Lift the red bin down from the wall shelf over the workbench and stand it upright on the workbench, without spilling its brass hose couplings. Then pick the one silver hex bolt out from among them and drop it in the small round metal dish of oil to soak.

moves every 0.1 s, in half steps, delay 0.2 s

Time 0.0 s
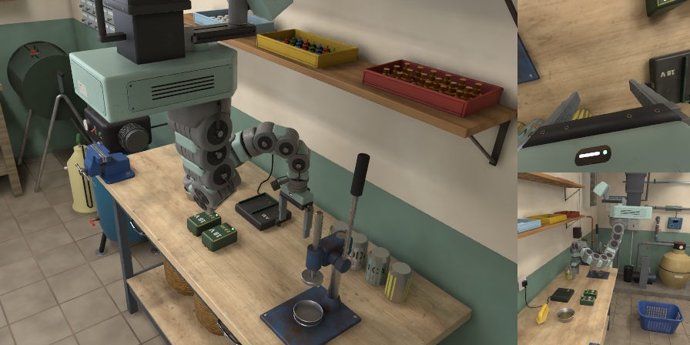C529 R538733578500600500440500580110e485666585

hold
R500496500
R500484500e500484500
R500470500e499468498
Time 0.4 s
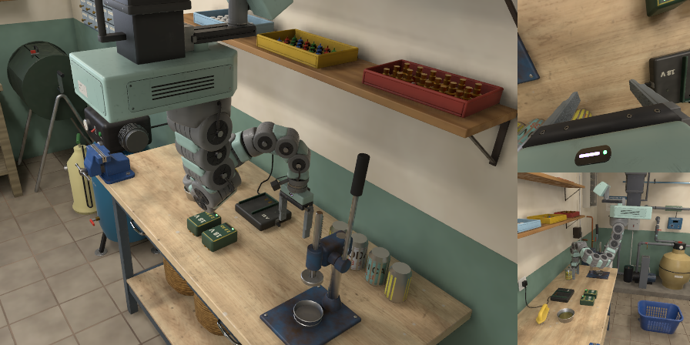C529 R538733578500600500440500580110e485666585

R500458500e499456498
R500448500e501452502
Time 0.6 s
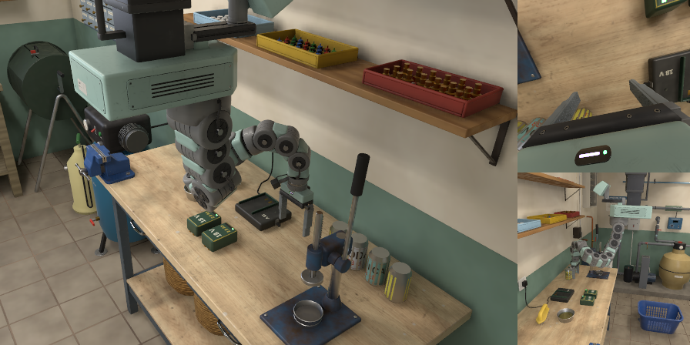C529 R538731578500600500440500580110e485665585

R500444500e502448503
R500448500e501450502
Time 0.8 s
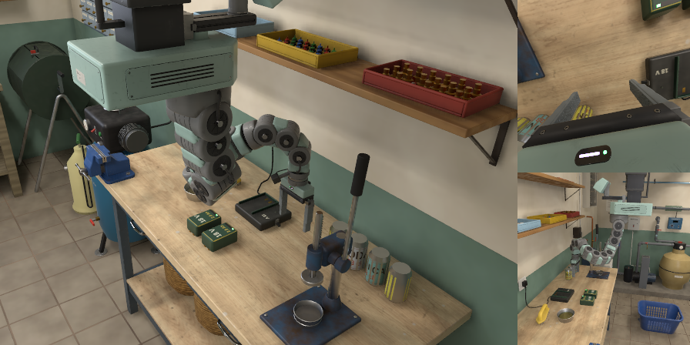C529 R538727578500600500440500580110e485660585

R500454500e501454502
R500456500e501458502
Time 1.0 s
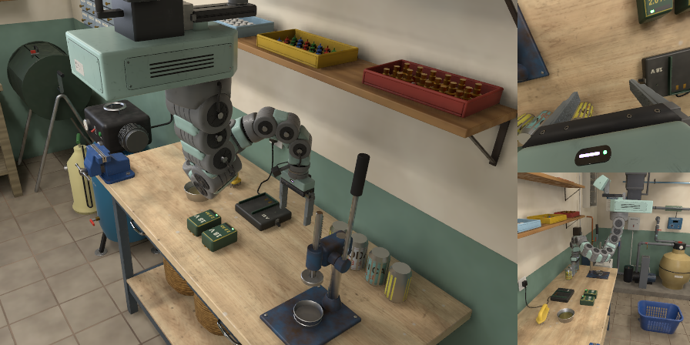C529 R538719578500600500440500580110e485654586

R502464499e500464500
R501468502e502468499
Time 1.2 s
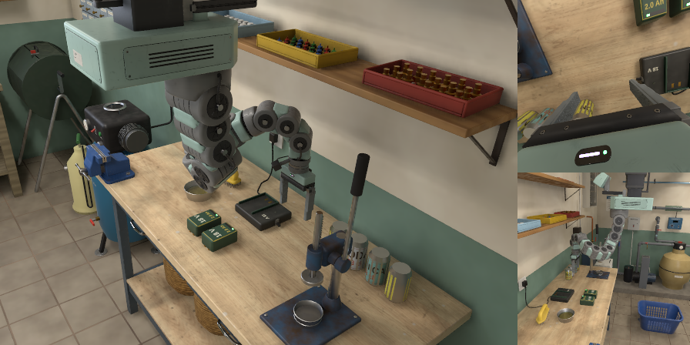C529 R538715578500600500440500580110e485649586

R500464500e502464499
R500464500e499462498
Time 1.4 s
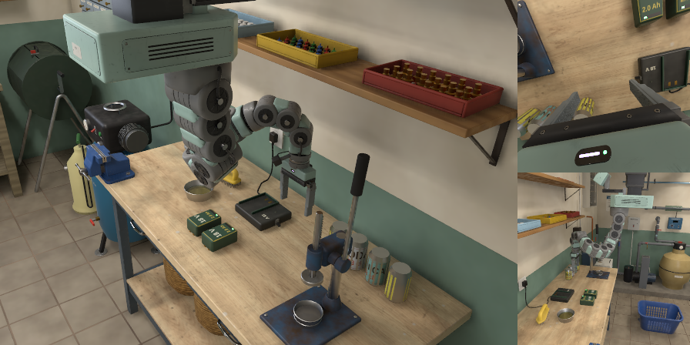C529 R538711578500600500440500580110e485645586

R500478500e498472497
hold
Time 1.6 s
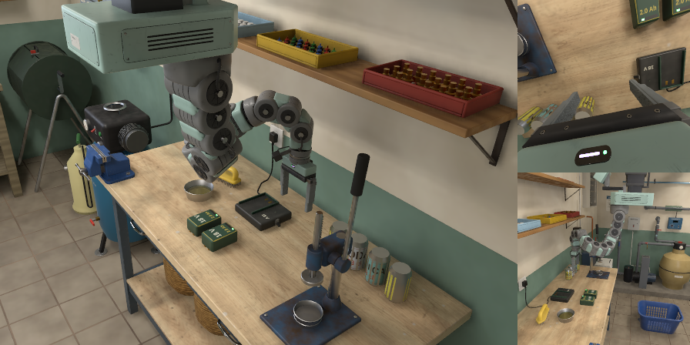C529 R538706578500600500440500580110e485641586

hold
hold
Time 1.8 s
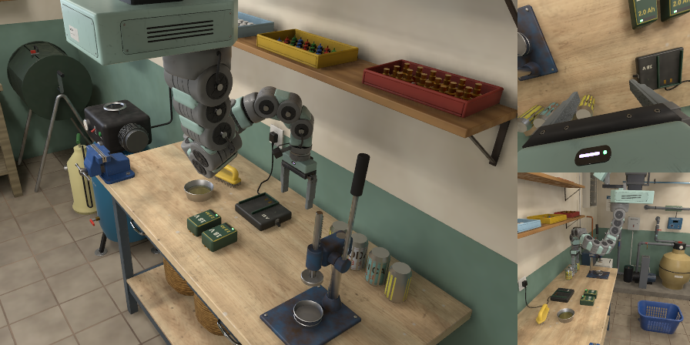C529 R538705578500600500440500580110e485638585

hold
hold
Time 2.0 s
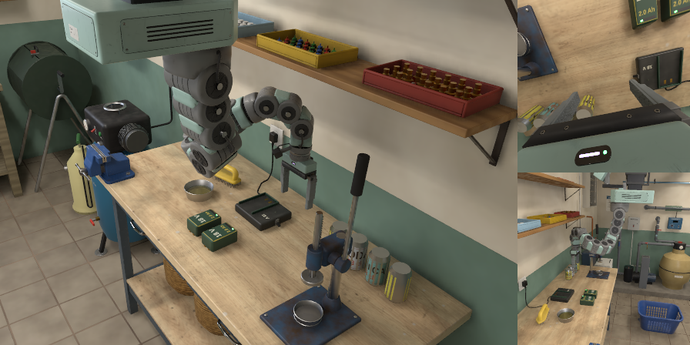C529 R538705578500600500440500580110e485638585

B499501498
B497503491
B493508481
B489513469
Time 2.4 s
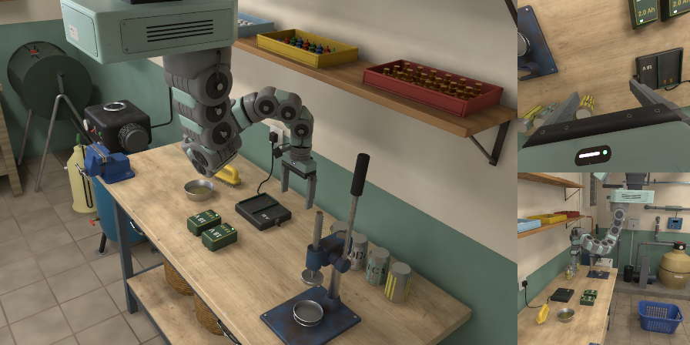C529 R538705578500600500440500580110e485638585

B486517458
B483521449
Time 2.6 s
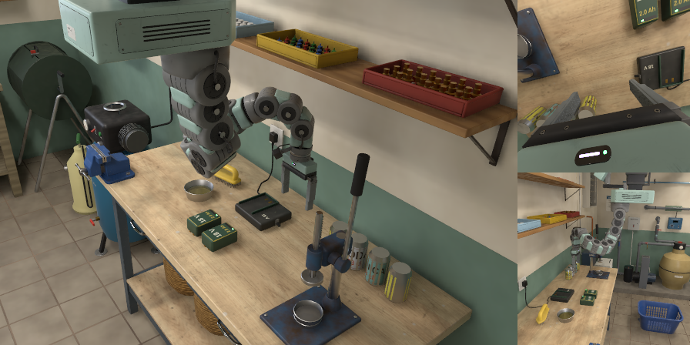C529 R538705576500600500442500582110e485638585

B481525441
B479528434
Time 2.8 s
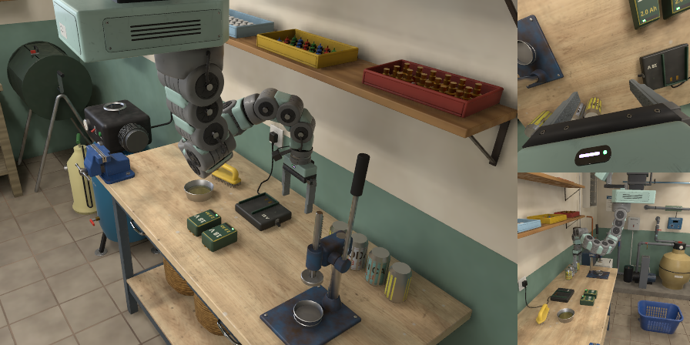C529 R538705571500600500448500585110e486638583

B477530429
B476531426
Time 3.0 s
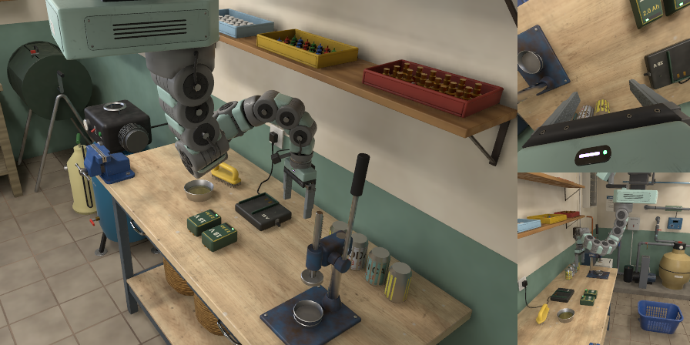C529 R538705566500600500453500588110e487638581

B476531425
B476531425
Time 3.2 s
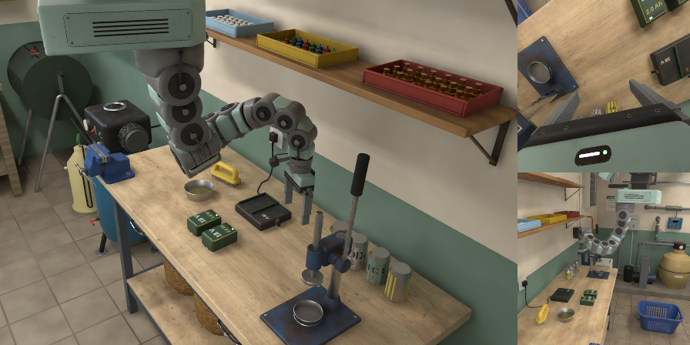C529 R536705556500600500466500594110e487638578

B476531427
B478529431
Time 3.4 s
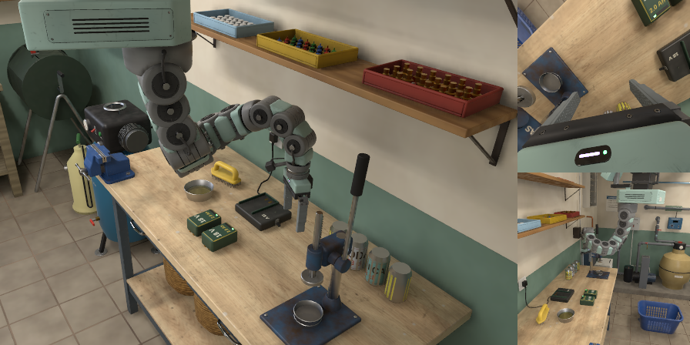C529 R533705548500600500477500597110e488638575

B480526438
B482523445
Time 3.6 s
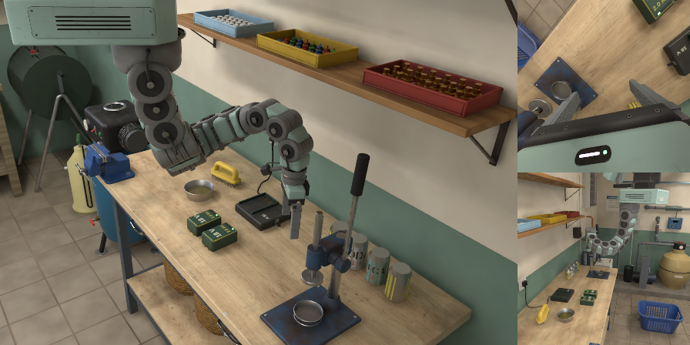C529 R530705539500600500489500599110e488638572

B484519453
B488515463
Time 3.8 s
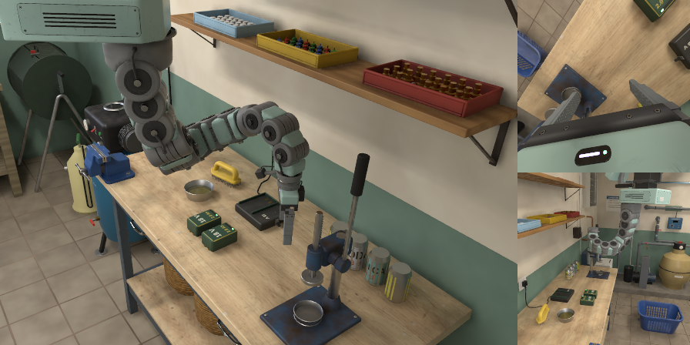C529 R526705533500600500498500600110e488638570

B491510474
B495506485
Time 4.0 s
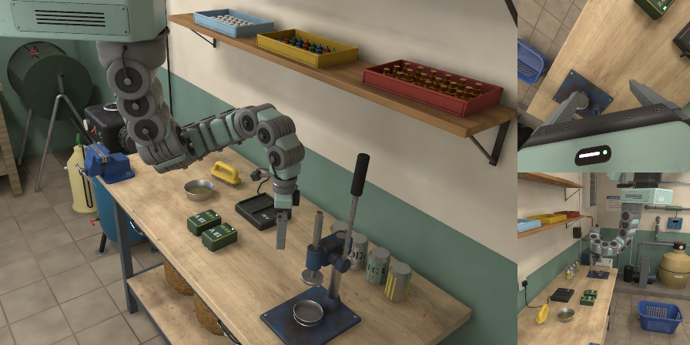C529 R523705528500600500506500600110e487638568

B498502494
B498499492
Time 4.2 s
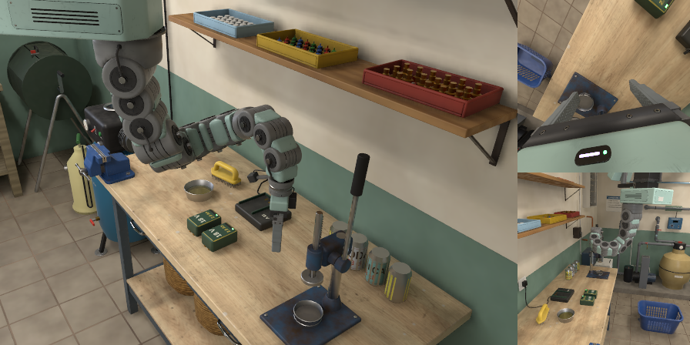C529 R521705526500600500510500599110e487638567

B494499482
B490499470
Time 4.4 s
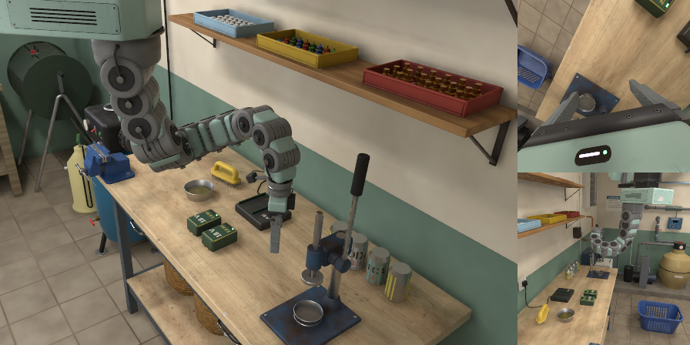C529 R520705525500600500512500599110e487638567

B487499460
B484498451
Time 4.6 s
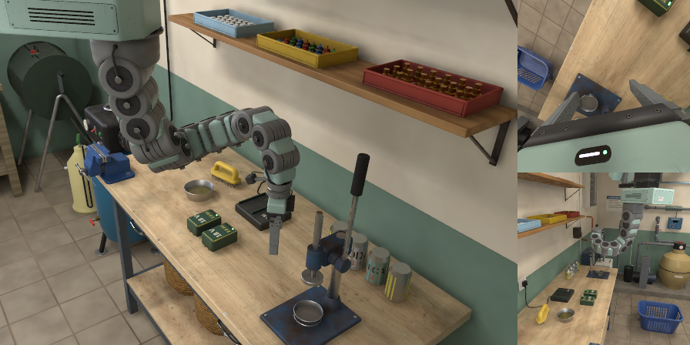C529 R519705522500600500514500599110e487638564

B481498443
B478498436
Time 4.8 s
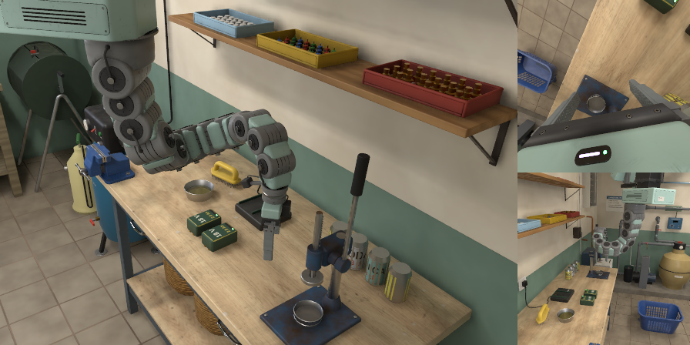C529 R516705515500600500520500598110e486638559

B477498430
B476498426
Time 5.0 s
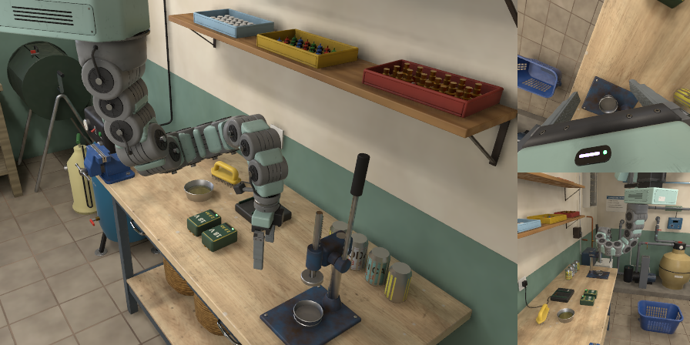C529 R510705505500600500528500596110e484638552

B475498424
B475498424
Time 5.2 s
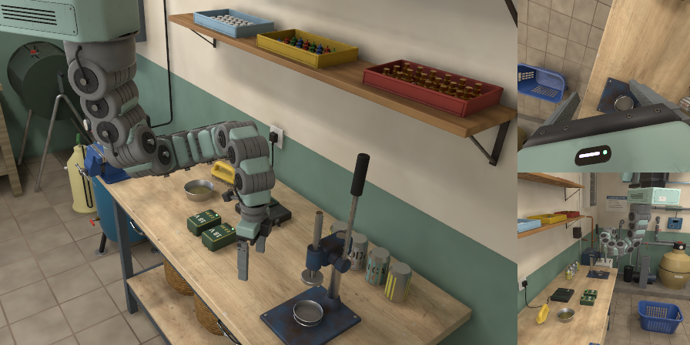C529 R501705493500600500539500592110e480638543

B475498425
B476499427
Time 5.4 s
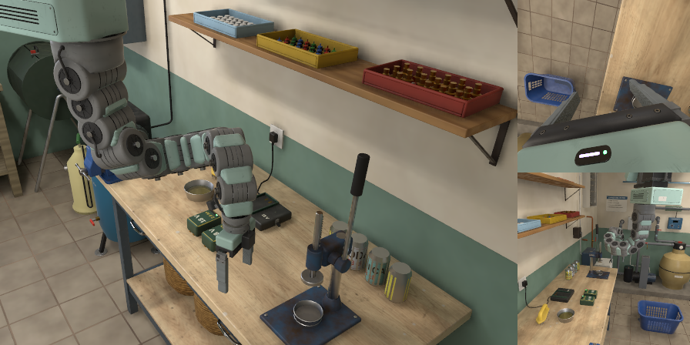C529 R493705484500600500547500588110e476638533

B478499431
B480498437
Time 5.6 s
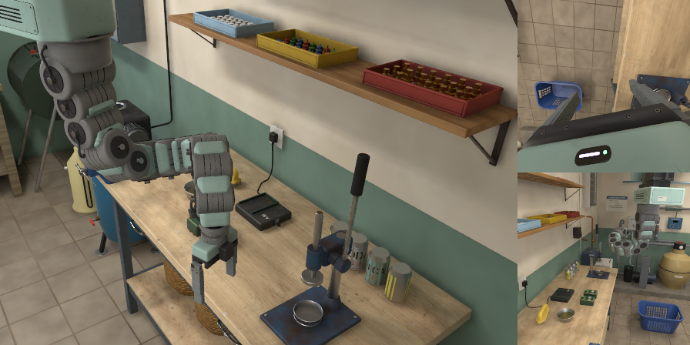C529 R478705471500600500559500581110e470638524

B482498443
B484498451
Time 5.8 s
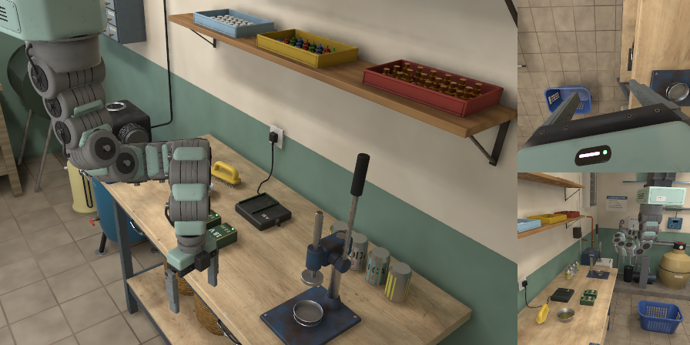C529 R466705463500600500568500574110e464638517

B487499461
B490499471
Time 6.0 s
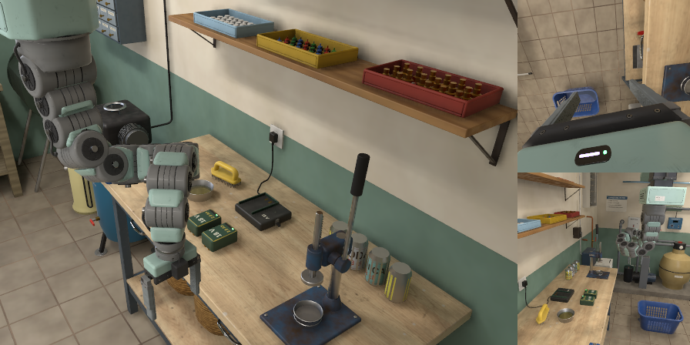C529 R456705458500600500574500567110e458638511

B494499482
B498499492
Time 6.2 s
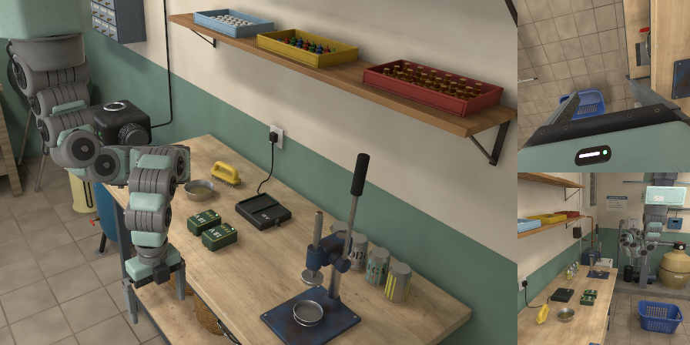C529 R448705454500600500578500562110e454638507

hold
hold
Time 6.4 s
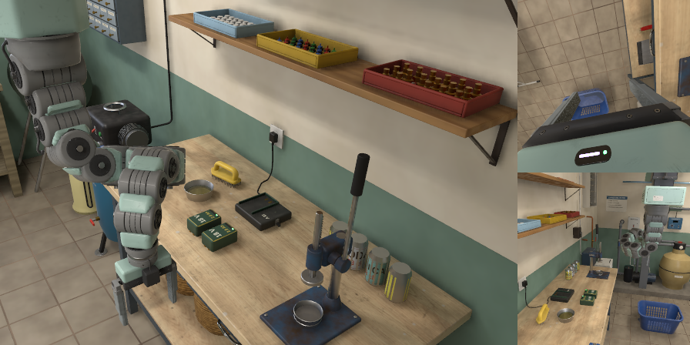C529 R444705453500600500580500560110e451638506

hold
hold
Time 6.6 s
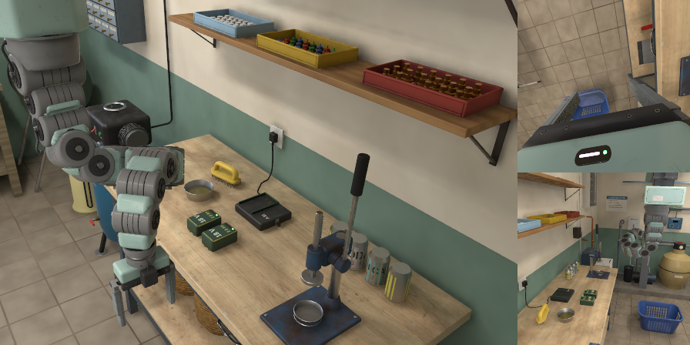C529 R444705452500600500580500559110e451638506

R511494498499500498470
R523486495496502498500
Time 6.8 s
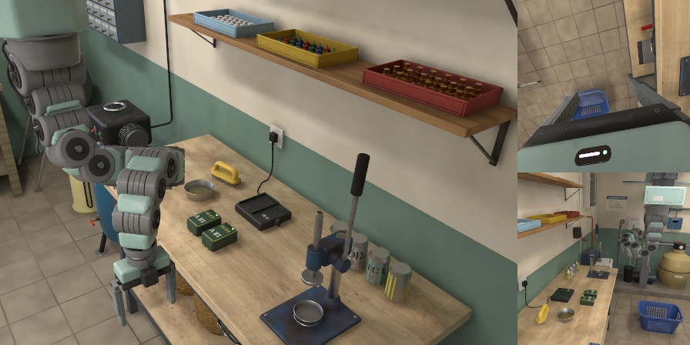C529 R444705453500600500580500560110e451638506

R545474488494502494500
R563462484490504492500
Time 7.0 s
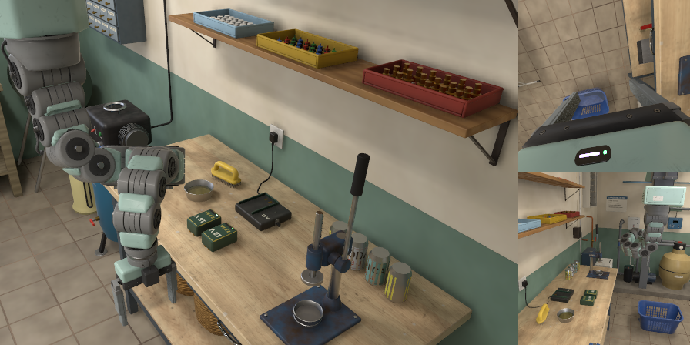C529 R445704452501600499580500559110e451637506

R582450476488504489500
R592444477487504487500
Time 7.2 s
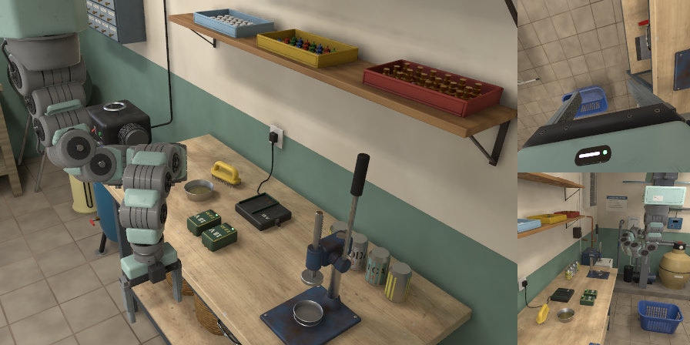C529 R449702451502600498581500559102e453636506

R595442475487506487500
R597440477487506487500
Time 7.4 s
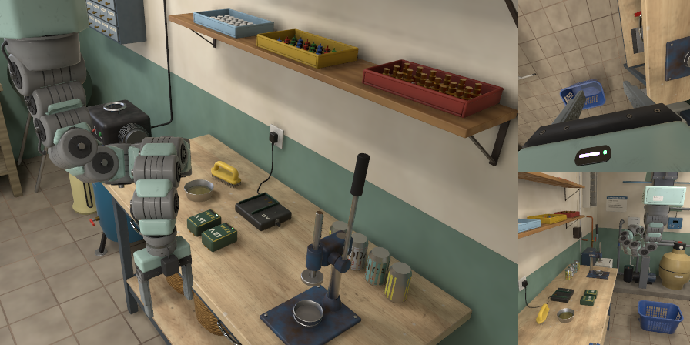C529 R460695448507599492582499557080e455633507

R598440476487504487500
R598442476486506485500
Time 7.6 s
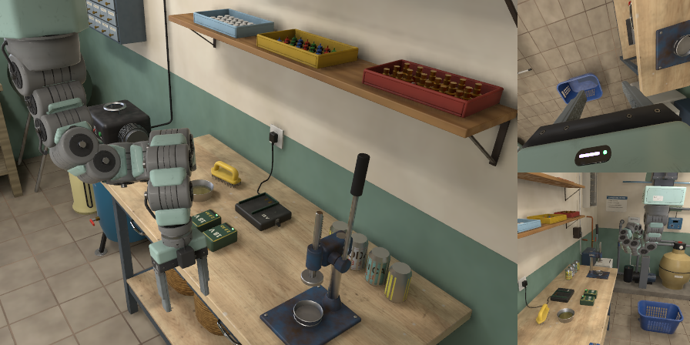C529 R470688446510599487583499555080e458630508

R597440474486506485500e526496488
R597438474486504485500
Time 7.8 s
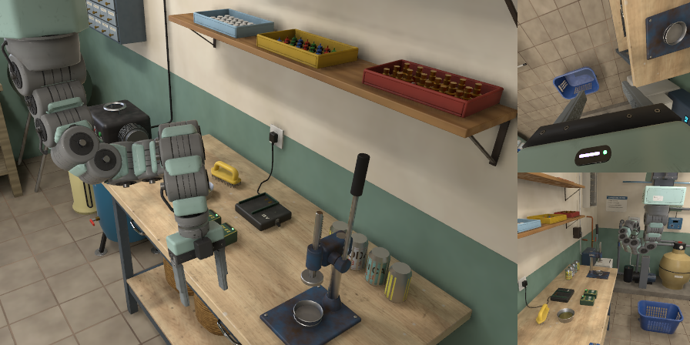C529 R481682443514597482584498554080e460627508

R597440474486504485500
R597440474486504485500e524494478
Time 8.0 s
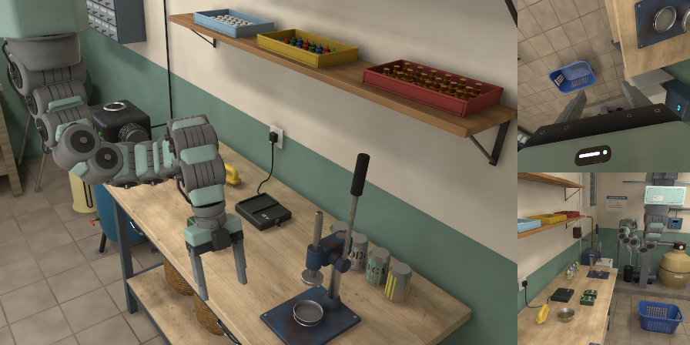C529 R491675441518596477585497552080e463627506

R595440475486506485500
R598440476486504485500
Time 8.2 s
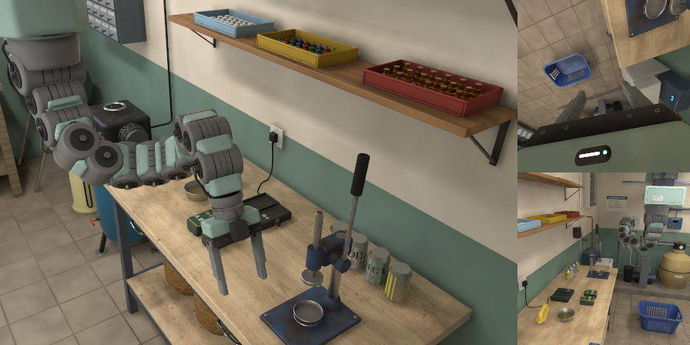C529 R499670439521594473586496551080e465625504

R598436476488504484500
R597438481488504484500
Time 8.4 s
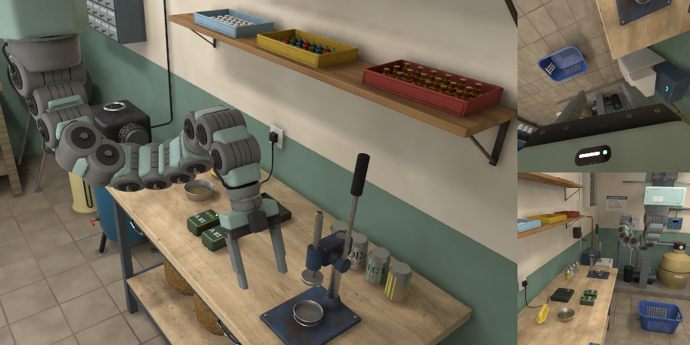C529 R512662436525591466587494549080e469624501

R597434486488504481500
R597434493490502480500
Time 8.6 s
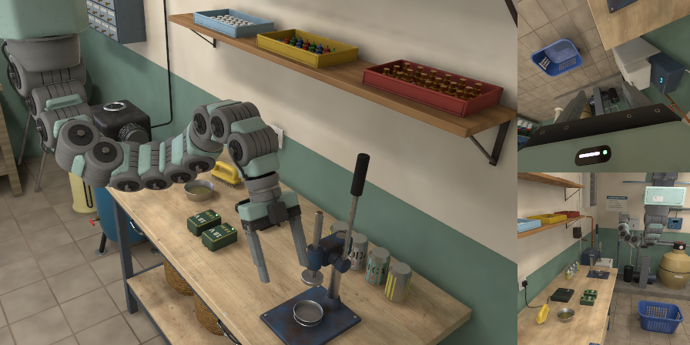C529 R523656434528588462588493548080e471621497

R596430498493502481500
R595430508497502481500
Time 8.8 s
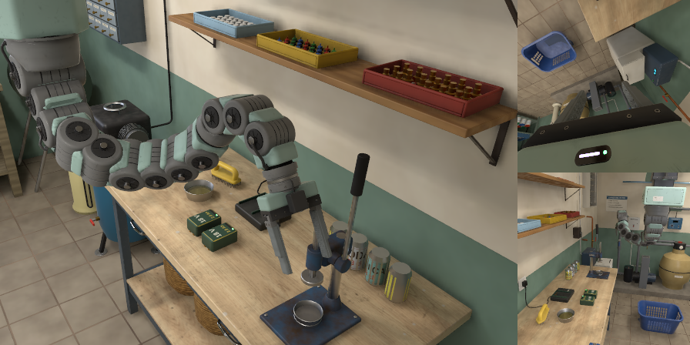C529 R533649433532584457588490546080e473617493

R593428517501500478500
R591428528502498477500
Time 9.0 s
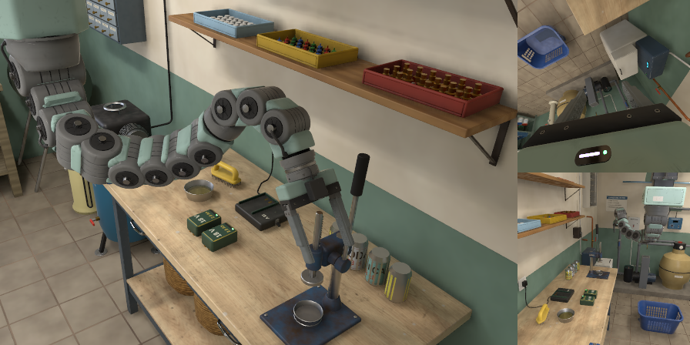C529 R541643433535582456588487546080e476613489

R585430541507498477500
R582432555509496477500
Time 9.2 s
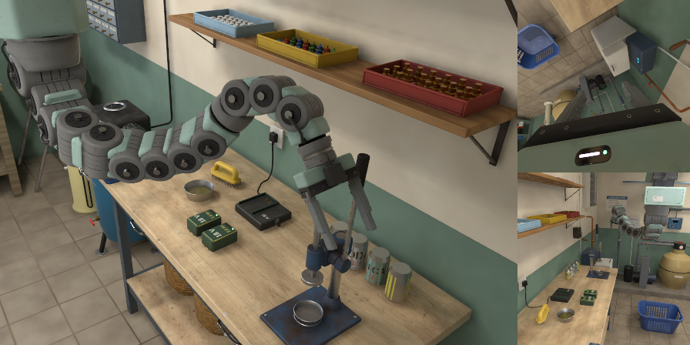C529 R551636435541580455587481545080e479606486

R574430564514494477500
R566434574518492477500
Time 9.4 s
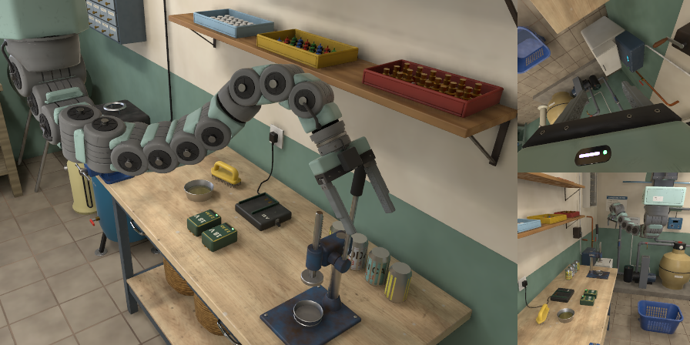C529 R562626440548577458585471544080e481600484

R558436584521492477500
R550442594524490478500
